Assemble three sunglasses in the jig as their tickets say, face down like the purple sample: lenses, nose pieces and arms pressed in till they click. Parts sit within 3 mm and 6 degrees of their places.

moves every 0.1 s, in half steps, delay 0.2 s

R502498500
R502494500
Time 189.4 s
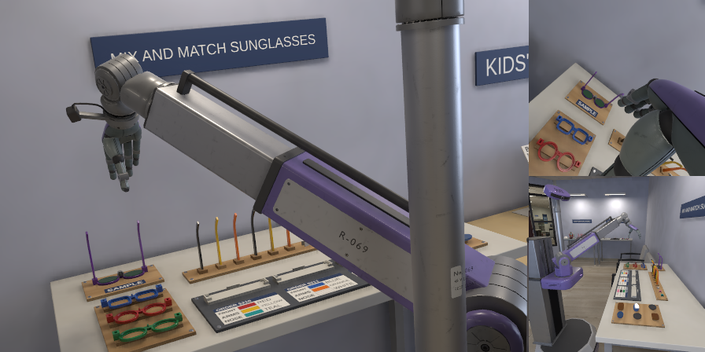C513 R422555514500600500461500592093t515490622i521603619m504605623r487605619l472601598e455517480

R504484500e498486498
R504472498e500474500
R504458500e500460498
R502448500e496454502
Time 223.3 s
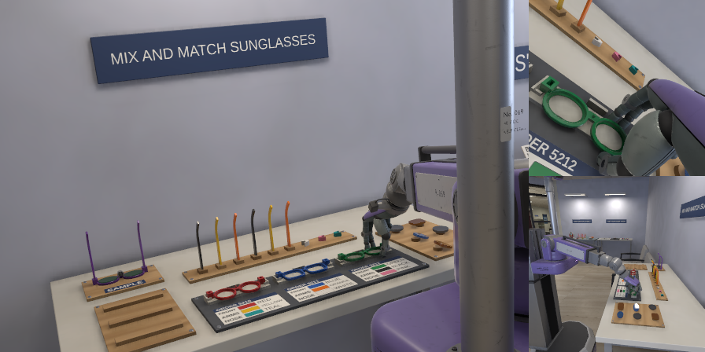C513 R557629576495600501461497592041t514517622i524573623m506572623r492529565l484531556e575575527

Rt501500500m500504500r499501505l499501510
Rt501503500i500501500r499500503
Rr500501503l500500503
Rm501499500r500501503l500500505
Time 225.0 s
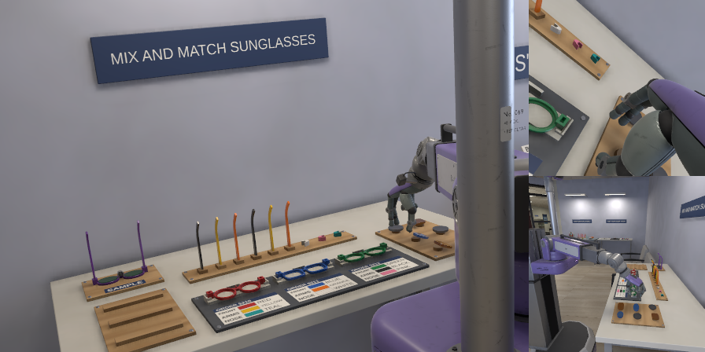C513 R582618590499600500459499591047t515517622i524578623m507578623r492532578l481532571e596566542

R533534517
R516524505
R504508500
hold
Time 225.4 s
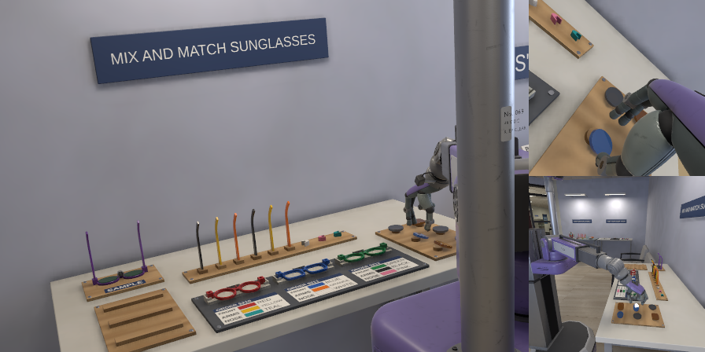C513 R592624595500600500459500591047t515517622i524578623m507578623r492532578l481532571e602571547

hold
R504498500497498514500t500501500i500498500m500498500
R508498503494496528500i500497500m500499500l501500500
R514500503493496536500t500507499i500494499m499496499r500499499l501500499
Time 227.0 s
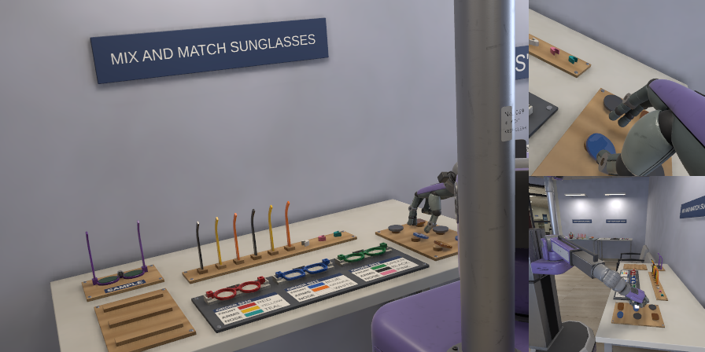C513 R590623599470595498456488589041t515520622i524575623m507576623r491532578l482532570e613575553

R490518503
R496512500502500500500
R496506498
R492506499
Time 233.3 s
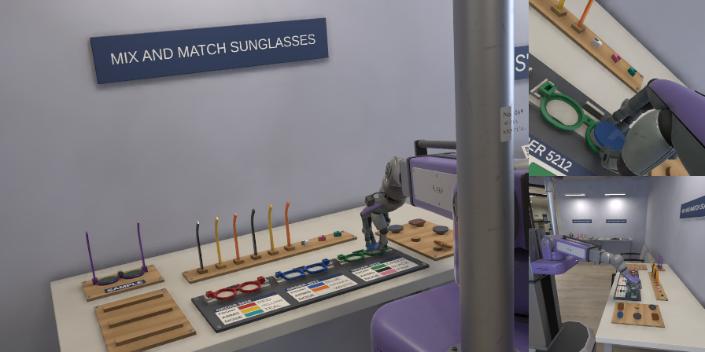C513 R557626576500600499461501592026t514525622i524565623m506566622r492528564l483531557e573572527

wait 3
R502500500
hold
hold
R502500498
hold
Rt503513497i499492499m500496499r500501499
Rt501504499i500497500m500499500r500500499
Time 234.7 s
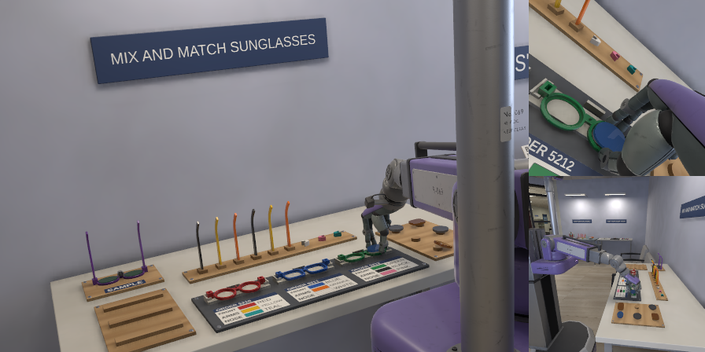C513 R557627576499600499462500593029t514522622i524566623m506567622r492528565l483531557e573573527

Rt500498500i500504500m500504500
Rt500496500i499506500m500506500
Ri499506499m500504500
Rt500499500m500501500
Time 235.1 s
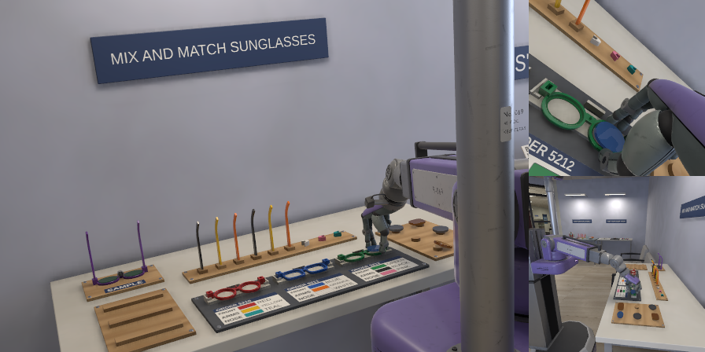C513 R557627576499600499462500593035t514521622i524570624m506571622r492528565l483531557e573573527

R500496498t500502500r500500503l500499504
R501488488502498498500t501503500i500501500m500500501r499502507l500500504
R502482478502496498500r499502507l500501507
R503484466502496498500m500501500r499501505l500500505
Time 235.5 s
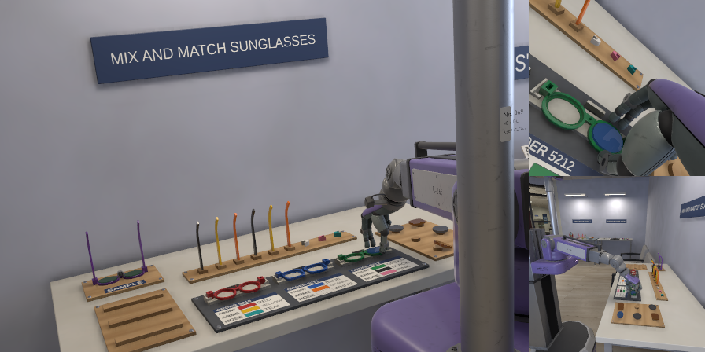C513 R557625574500600500461500592037t514521622i523574623m506572623r492529570l483531560e573572526

R503490462502496498500i500499500r500502505l500501508
R502496472r500502504
R501498488500498500500r500501503l500501505
Rr500500502
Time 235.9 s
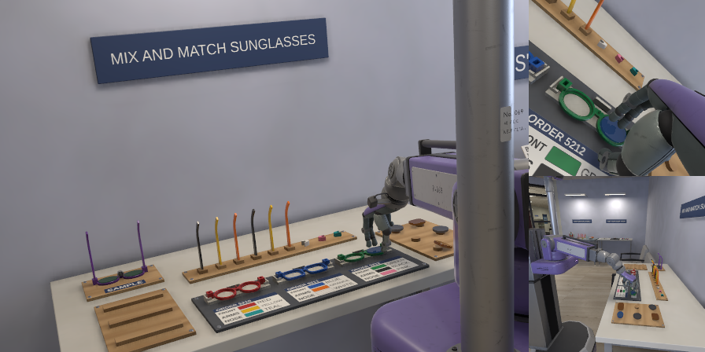C513 R557624569501600501459499591036t515522622i523573623m506573623r492531576l482531568e574570519

Rr500500501l500501502
R502500500
R502506500
R502514500498500502500
R500518500
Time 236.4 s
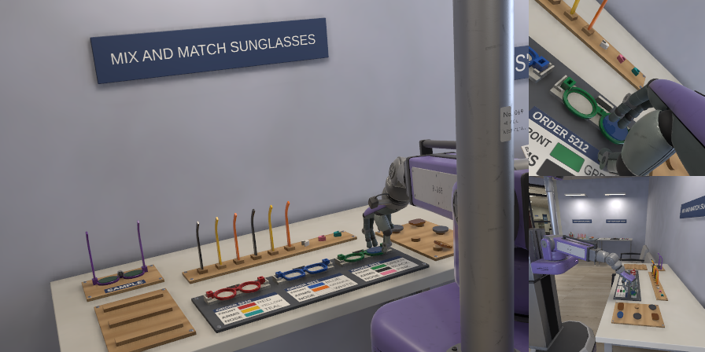C513 R558624568501600501459499591036t515522622i523573623m506573623r492531578l482532570e574571519

R500518500
R502522498m500501501
R502528498
Ri501501500m500502502
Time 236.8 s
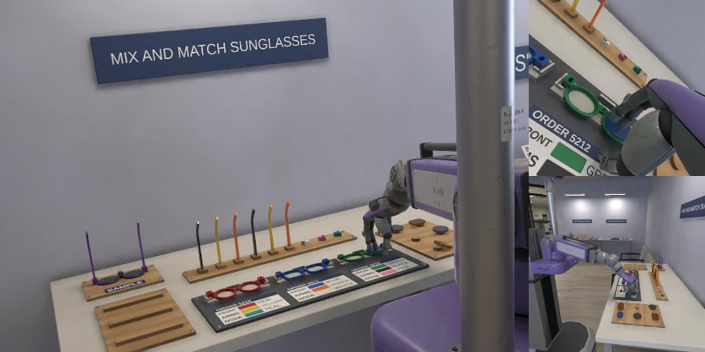C513 R557626569500600502459498591035t515522622i523572623m506572621r492531578l482532570e574573520

hold
Rm500503502
Ri501501501m500503503
R502520500t500497500i501504501m499506503
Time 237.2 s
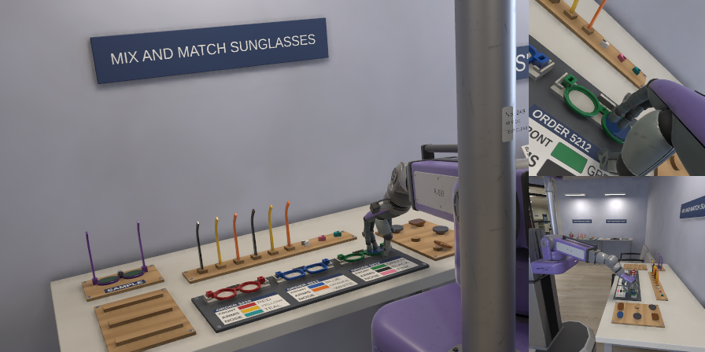C513 R557626569499600503459497591036t515522622i524573623m507572621r492531578l482532570e574573519

R510492501t500494500i501509500m499511503
R524464506494498498500t500493500i501511500m499514502
R553452518496496498500i500506500m500509501
R582458525498494498500i499501500m500500499
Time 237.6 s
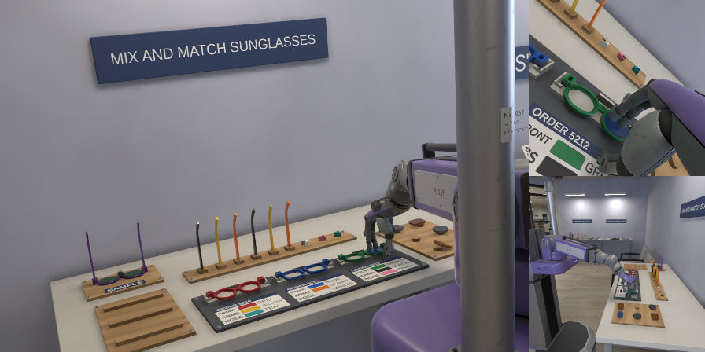C513 R560624569500600501459499591049t515517622i525581623m506582624r492531578l482532570e576570520

R602478528498494500500i499498500m500497499
R606490529498494500500m500497499
R606498529500494500500
R606498531500494500500
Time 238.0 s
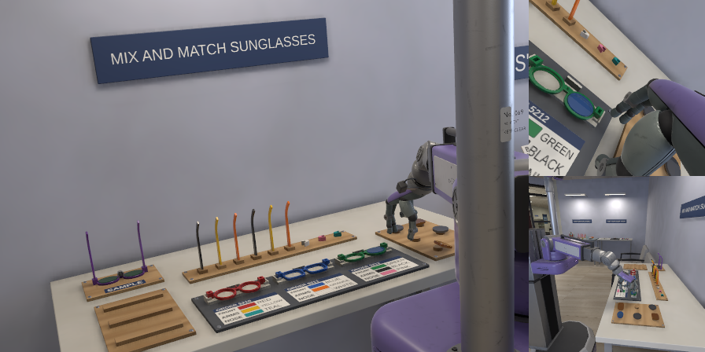C513 R581618575500600500454500589052t515514622i524581623m506582623r492531578l482532570e592566526

R606498531500496500500
R606498529500496498500
R598502526500494498500
R588508525
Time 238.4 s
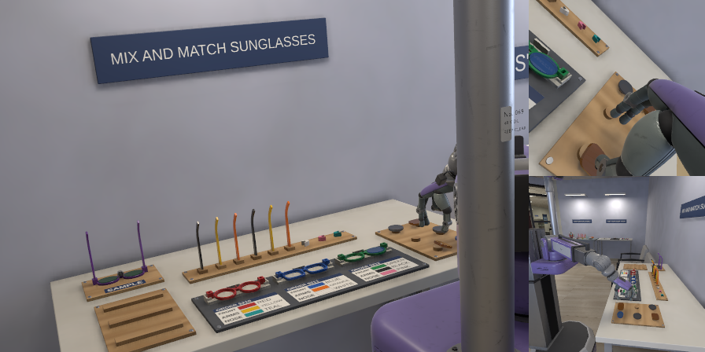C513 R601618581500600500451500587052t515514622i524581623m506581623r492531578l482532570e611566534

R565524517500498498500
R537534509500498498500
R516526503
R504508500500500500500
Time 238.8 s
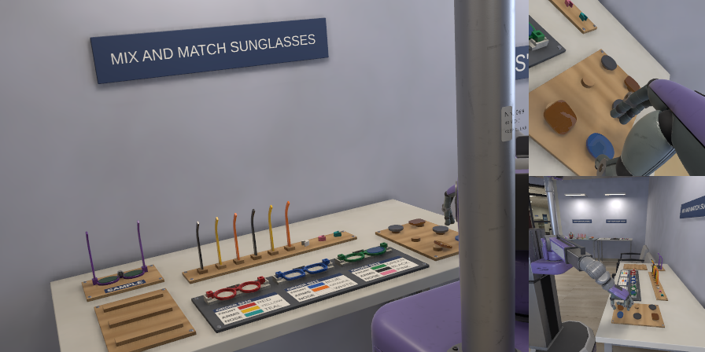C513 R615622584500600500449500586052t515514622i524581623m506581623r492531578l482532570e624569539

hold
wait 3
R498498500
hold
hold
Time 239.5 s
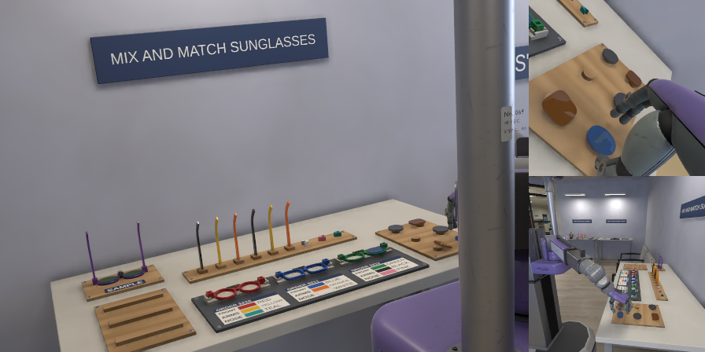C513 R615623585500600500449500586052t515514622i524581623m506581623r492531578l482532570e624570539

hold
R500506498502510500500t500502500i500499500m500496500
R498514496502520500500t500504500i500498500m500495500
R498516496500516500500i500497500m500495500
R500514498i500497500
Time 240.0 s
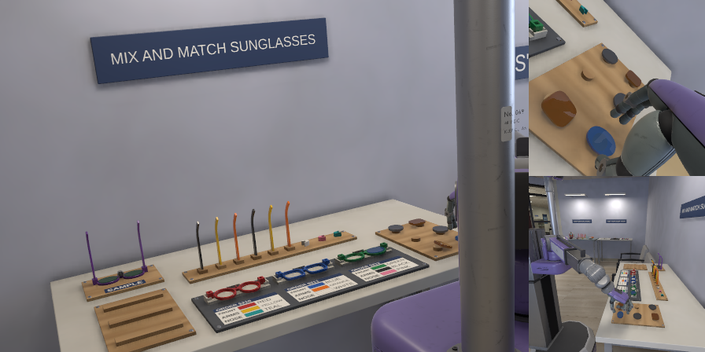C513 R615624585500600501453499588050t515515622i524580623m506579623r492531578l482532570e623572538

R500514500i500497500
R500514500t500502500
Ri500497500m500498500r500500499
Ri500499500m501500500
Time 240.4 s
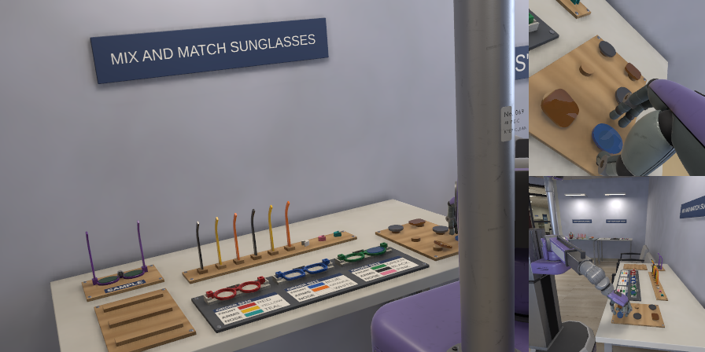C513 R615628585500600500457500590043t515518622i524577623m506575623r492531578l482532570e622574537

hold
Rm500501500
Rt500501500i500496500m500497500
Rt500505500i500493500m500494500
Rt500508500i500493500m500491500
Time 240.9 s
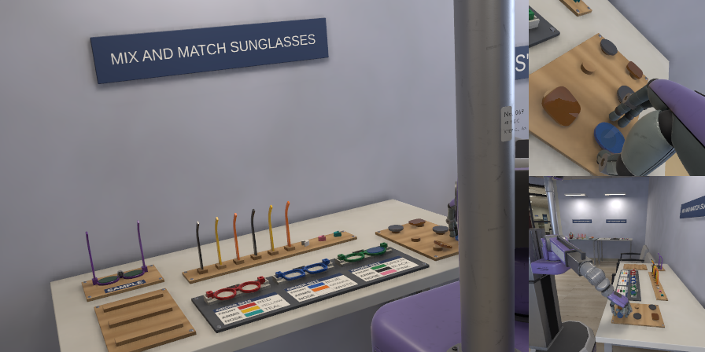C513 R615628585500600500457500590040t515520622i524574623m506575623r492531578l482532570e622575537

Rt500510500i500493500m500494500
Rt500504500i500494500m500494500
Rt501504499m500497499
R500500498t501510496i499493498m499495497r500499496l501499497
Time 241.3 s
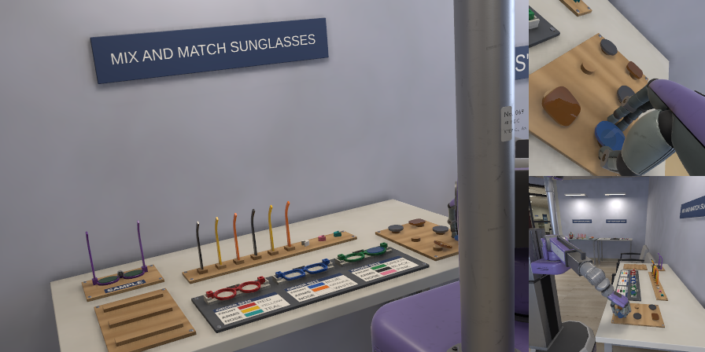C513 R615628585500600500457500590028t515525623i524568624m507568624r492531578l482532570e622575537

Rt502516495i499492498m499493497l501499496
R500496498r500499496l502499496
R498478498t502516495i499490498m500493498r500499496l502499496
R490460497r500499496l501499496
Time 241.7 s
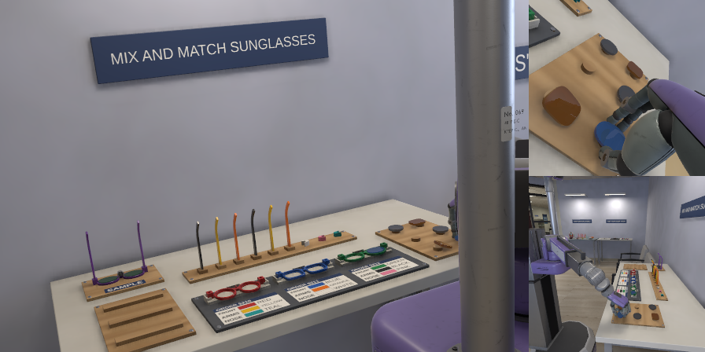C513 R615629584500600500457500590027t515525622i524567623m506566623r492531575l483531567e622575537

R468450493r500499496l501499496
R443456487r500499496l501500496
R415470481500502500500t502515496i498490498r500499496
R401486478r500499496l500500498
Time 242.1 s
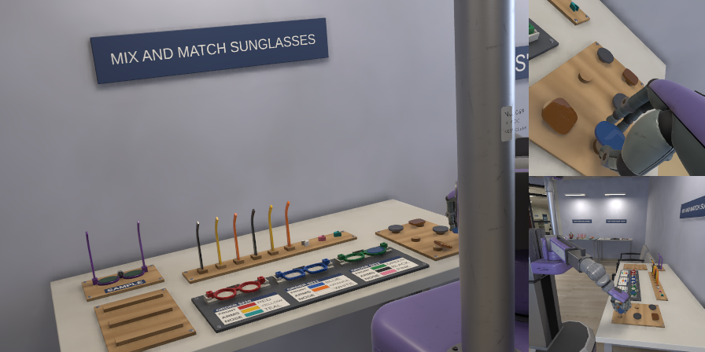C513 R611621584500600500457500590026t515525622i525567623m506567623r492529571l484530562e617567536

R396494476r500499496l500500498
R396496476
R397496478500502502500r500500497l500501499
R397496478
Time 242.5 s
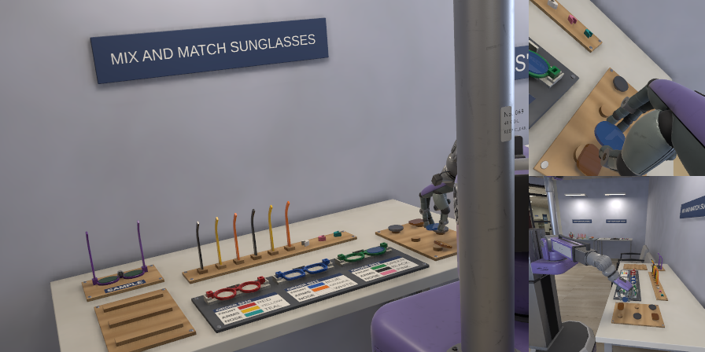C513 R591618579501600500458500591026t515525622i524567623m506566623r492528567l484530558e599566530

R396496476
R396496476500502500500r500501497
R395496478
R397498478
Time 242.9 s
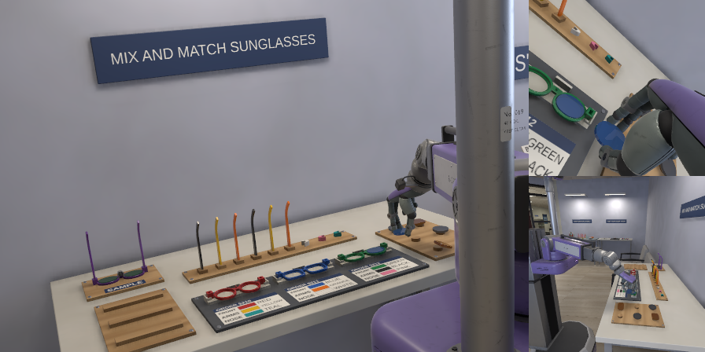C513 R569617575500600500459500591026t515525622i524567623m506566623r492528565l483531557e581565525

R405504478
R415514479
R443530485
R468540493
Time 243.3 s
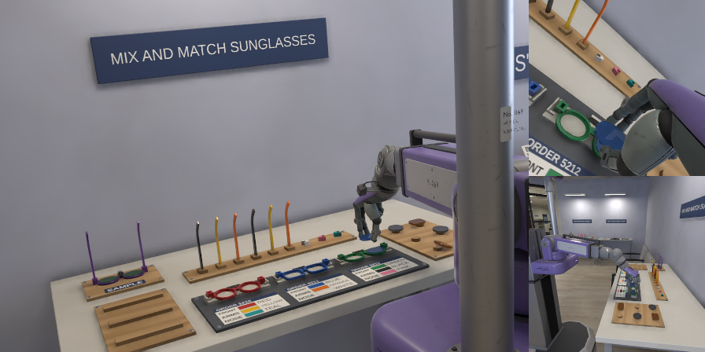C513 R548618571501600500460500592026t515525622i524567623m506566623r492529564l483531556e564566521

R490526497
hold
R502500498
hold
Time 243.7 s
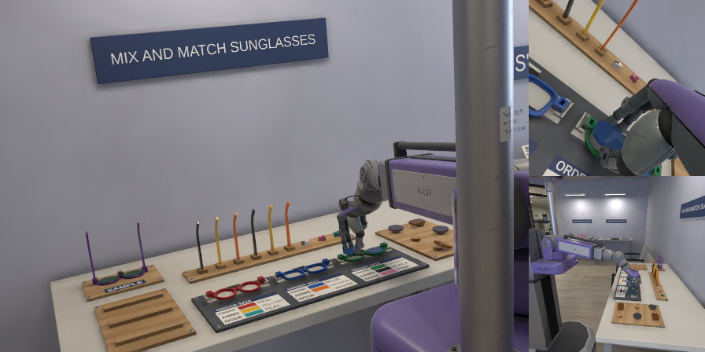C513 R542624569501600500460500592026t515525622i524566623m506566623r492529564l483531556e561570521

R502498500
hold
hold
R504498500
hold
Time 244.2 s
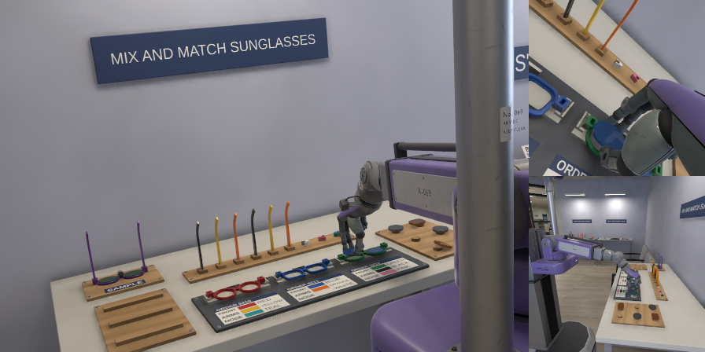C513 R542624569500600500460500592026t515525622i524566623m506565623r492529564l483531556e561571521

hold
hold
R506500498502506504500
R510504499504510506500
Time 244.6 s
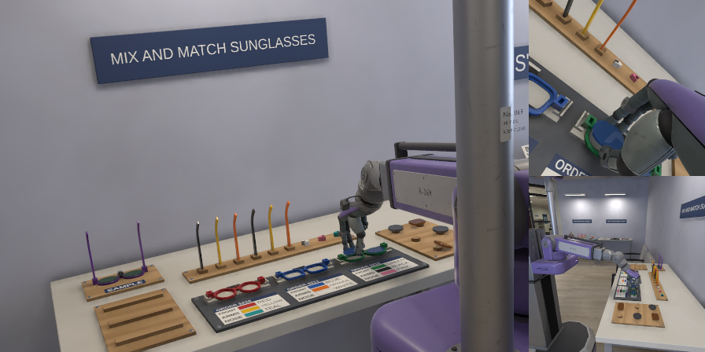C513 R542624570500600500460500592026t515525622i524566623m506565623r492529564l483531556e561571521

R508510499504508504500
R502512498502504500500
R500508498
hold
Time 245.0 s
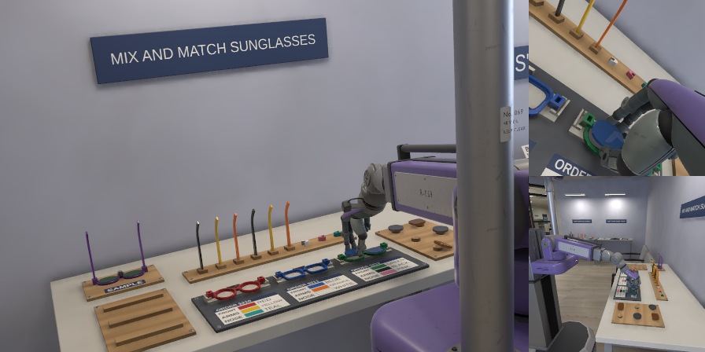C513 R543626570498600502464497593026t515525622i524566623m506565623r492529564l483531556e562573519

hold
Rt501509498i499494499m500497499r500500499
Rt500501500i500499500m500499500r500500499l501500500
Rt500499500i500501500m500501500r499500500l500500499
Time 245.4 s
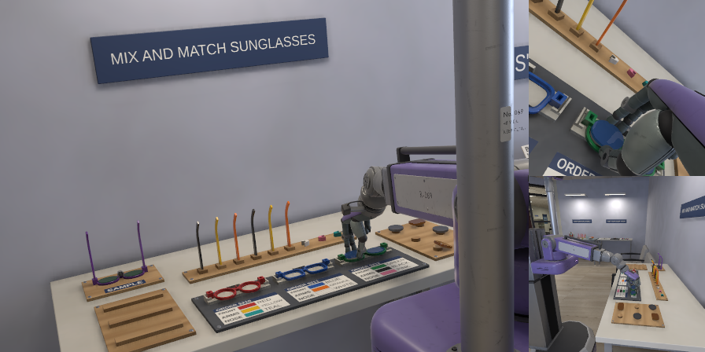C513 R543626569498600502465497594026t515525622i524567623m506565623r492529564l483531556e562573519

Rr499500500l499500500
Rt500499500i500501500m500501500r500500499l500500501
Rt500499500i500501500m500501500r501500500
Rt500496500i500504500m500505500
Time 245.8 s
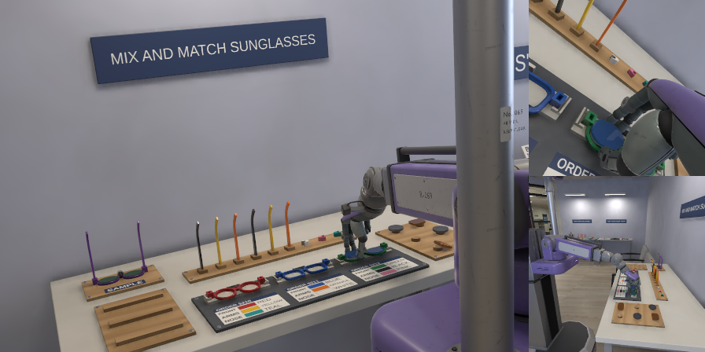C513 R543627569498600502465497594029t515524622i524568623m506567623r492529564l482531556e562573519

Rt500495500m500504500
Rt500496500
Rt500499500i500502500m500502500r499501504l500500502
R502494496500498500500t500502500r499501506l500500509
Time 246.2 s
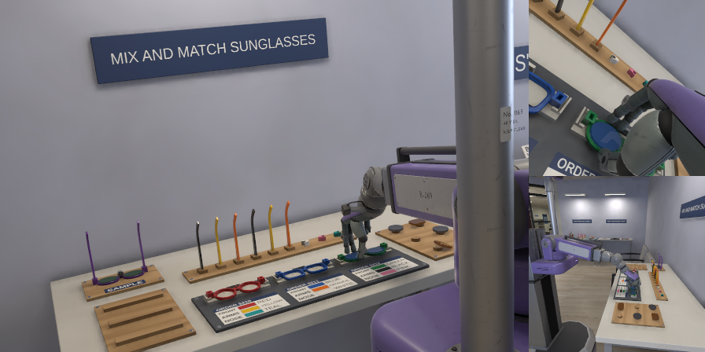C513 R543627569498600502465497594037t515520622i524572623m506571623r493529564l483531557e562573519

R501486486498496500500t500503500l500499508
R500482472498494498500i499500500m500501500r499500506l500501508
R499486462498492496500r499500505l500501505
R499494464r500500504l500502505
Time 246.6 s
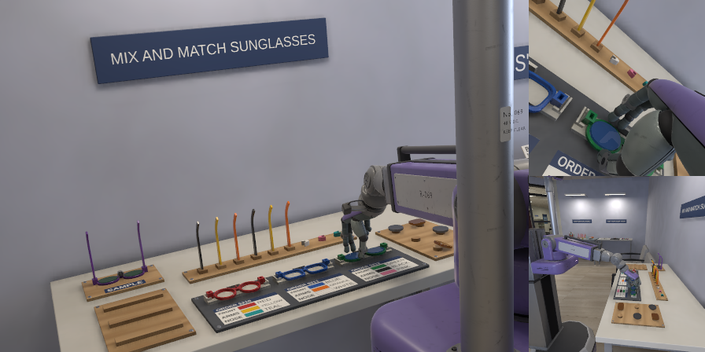C513 R543625568498600502463498593037t515521622i524573623m506573623r492530571l483530564e562571517

R500498480r500501503l500501502
R500498494500498500500l500501502
Rl500501502
hold
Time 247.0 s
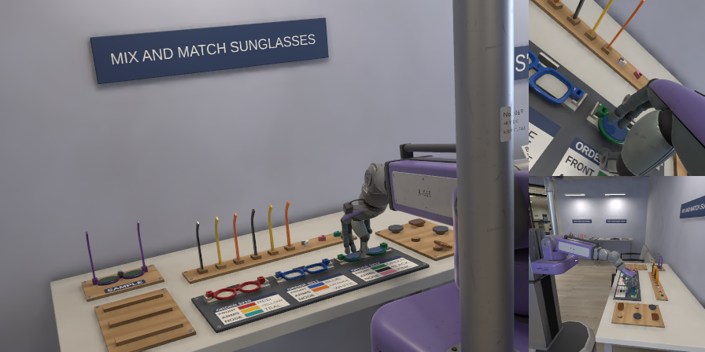C513 R543624562500600501460499592036t515522622i523573623m506573623r492531577l482532569e562570513

R502502500
R502510500
R500516500498498500500
R500518498
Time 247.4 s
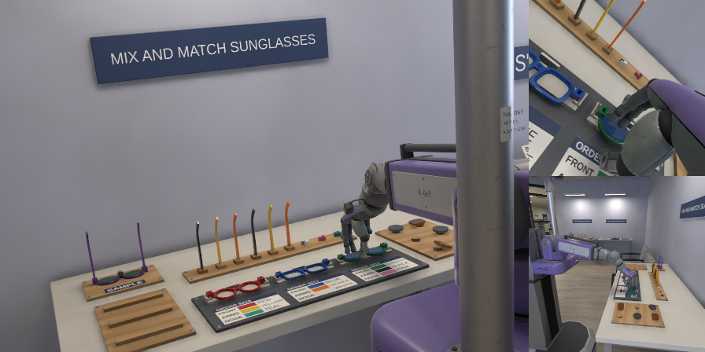C513 R543625562500600501459499591036t515522622i523573623m506573623r492531578l482533570e562571513

R502518498
R502524498
R502528498i500500499
hold
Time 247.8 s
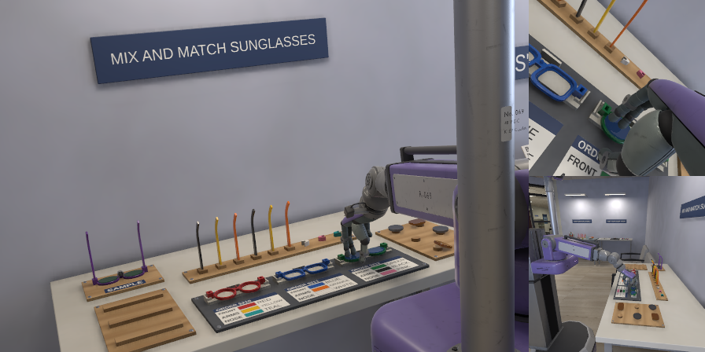C513 R543626562500600502459498591036t515522622i523573623m506573622r492531578l482533570e562572514

hold
Rm501501502
Ri501499500
R506510500t500496500i501503500m501506503
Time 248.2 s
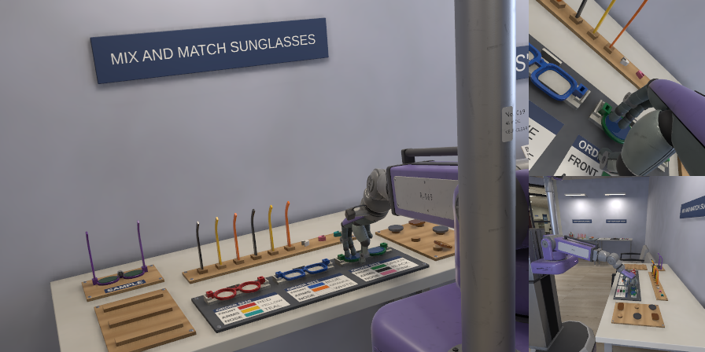C513 R543626562499600503459497591036t515522622i524574622m506572621r492531578l482533570e563573513

R514478501492500501500i500504500m500507503
R539456509491500507500i500503501m500508503
R575452520493500515500m500503500
R602470526494500520500m500499499
R610488527494500522500m499497499
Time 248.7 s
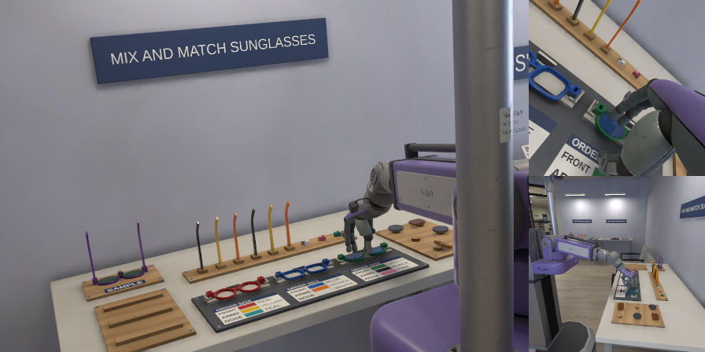C513 R548621563496600500459498591045t515519622i524577623m507579624r492531578l482533570e571568516

R614498529494500522500
R612500529496500520500
R614500529496502520500
R612502527494502520500
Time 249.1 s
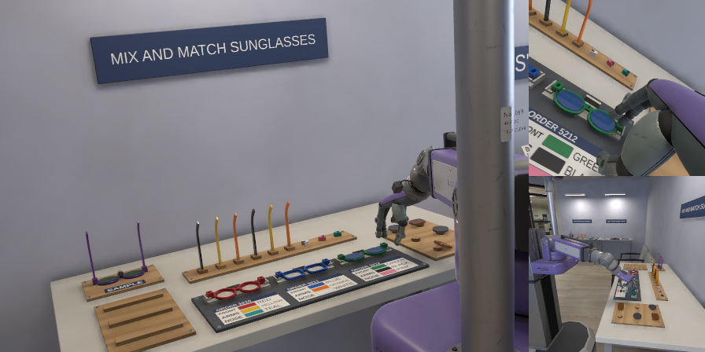C513 R570618569480598496459495591044t515518622i524577623m506577623r492531578l482533570e596569523

R610504527494500520500
R604506526495500518500
R584514523497500516500
R551528514
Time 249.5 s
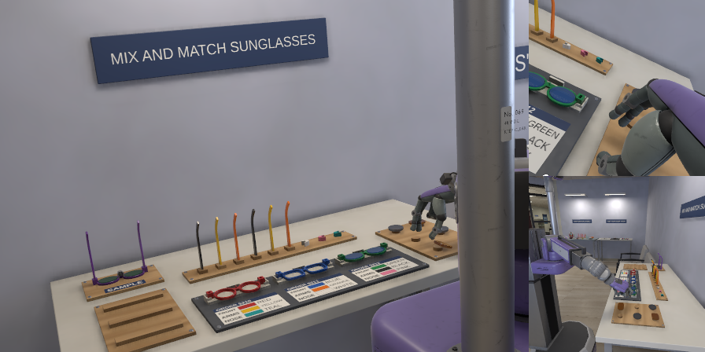C513 R593619575466594493460492591044t515518622i524577623m506577623r492531578l482533570e620572531

R522532506500500504500
R506520500
hold
hold
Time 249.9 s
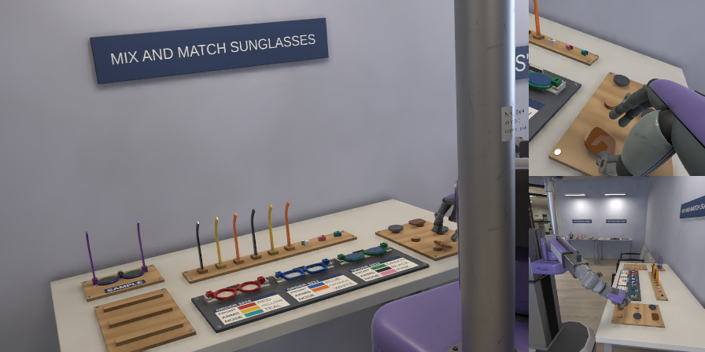C513 R603624577460591492461490592044t515518622i524577623m506577623r492531578l482533570e628578534

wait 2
R498500498
hold
R498500498
hold
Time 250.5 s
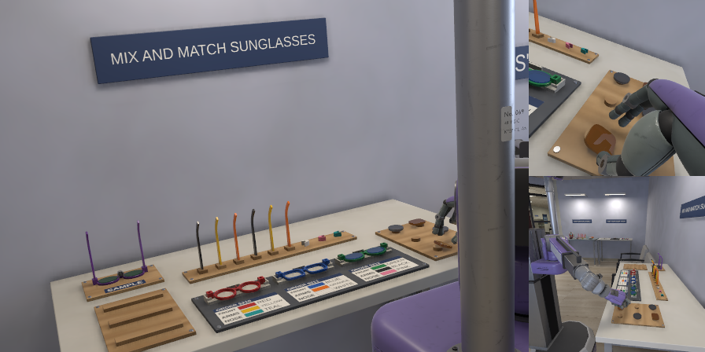C513 R603624577460591492461491592044t515518622i524577623m506577623r492531578l482533570e627578534

hold
hold
R485490509507500489500
R470484518516500479500
R460488521518500475500
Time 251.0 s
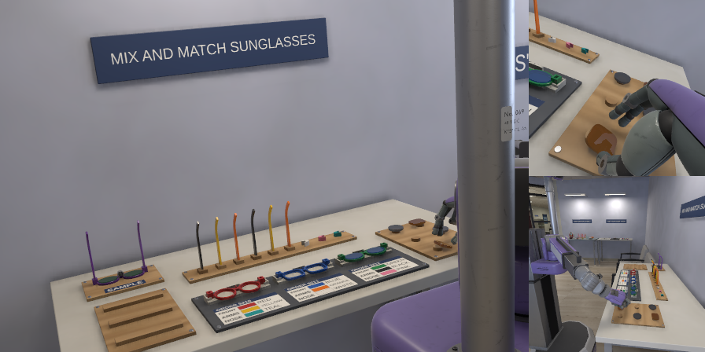C513 R602624578462592494461490591044t515518622i524577623m506577623r492531578l482533570e626577534

R462502521516502479500
R477514514
R492518505504500496500
R496512500
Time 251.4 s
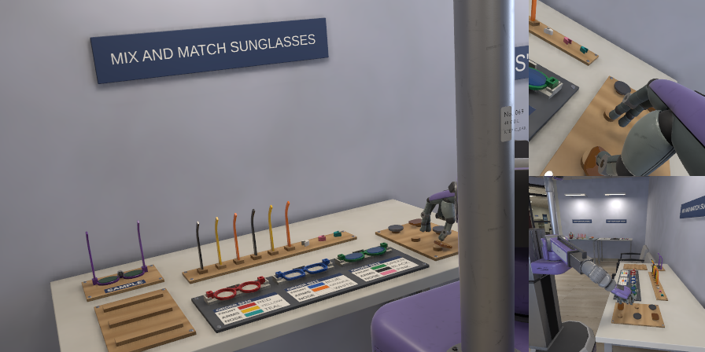C513 R595625583476597503460487590044t515518622i524577623m506577623r492531578l482533570e615576533

R494506498
R490506499
R490506499
R490506497
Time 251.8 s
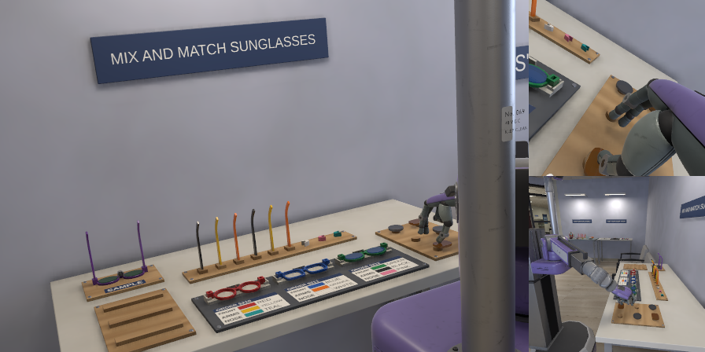C513 R594625582476597504459487590043t513519621i524577623m506577623r492531578l482533570e614577533

R490506497t503499502
R488506499t505499502
R490506499
Rt506498502
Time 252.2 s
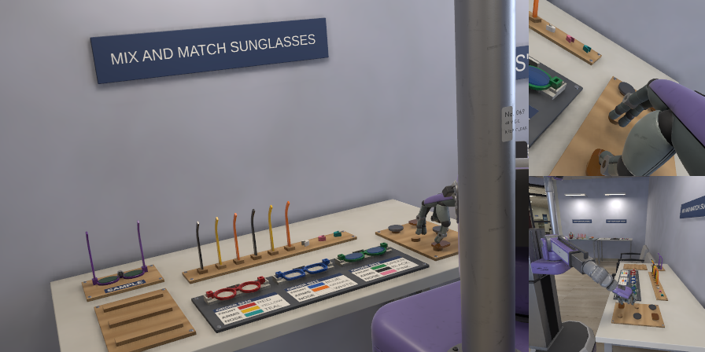C513 R593625582477597504459487590043t512519622i524577623m506577623r492531578l482533570e613576533

hold
R498502498t503496501
R498494498500500500500
R500486496500500496500t501495501
